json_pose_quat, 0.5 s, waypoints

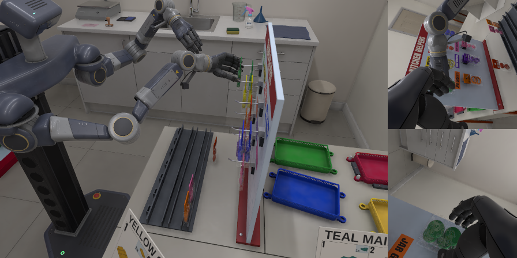R 698 213 347, 93 0 -37, -1 100 -2, 54, tips 15 11 125, 21 81 126, 4 79 126, -12 79 121, -28 79 109. L 501 341 382, 60 0 -80, -30 93 -22, 64, tips 15 -7 125, 21 -86 126, 4 -86 125, -12 -86 122, -27 -89 109. Base. Camera 705 -726 788, -15 78 -60, 98 18 0
{"right": {"position": [0.698, 0.213, 0.347], "rotation": [0.559, -0.010, 0.829, -0.005], "gripper": 0.054, "thumb": [0.015, 0.011, 0.125], "index": [0.021, 0.081, 0.126], "middle": [0.004, 0.079, 0.126], "ring": [-0.012, 0.079, 0.121], "little": [-0.028, 0.079, 0.109]}, "left": {"position": [0.501, 0.341, 0.382], "rotation": [0.309, -0.179, 0.932, -0.059], "gripper": 0.064, "thumb": [0.015, -0.007, 0.125], "index": [0.021, -0.086, 0.126], "middle": [0.004, -0.086, 0.125], "ring": [-0.012, -0.086, 0.122], "little": [-0.027, -0.089, 0.109]}, "base": [0.000, 0.000, 0.000]}

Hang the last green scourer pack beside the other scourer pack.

{"right": {"position": [0.723, 0.213, 0.340], "rotation": [0.560, -0.010, 0.829, -0.004], "gripper": 0.038, "thumb": [0.014, 0.015, 0.125], "index": [0.021, 0.079, 0.126], "middle": [0.004, 0.078, 0.125], "little": [-0.027, 0.078, 0.109]}, "left": {"gripper": 0.063, "middle": [0.004, -0.085, 0.125], "ring": [-0.012, -0.087, 0.122]}}
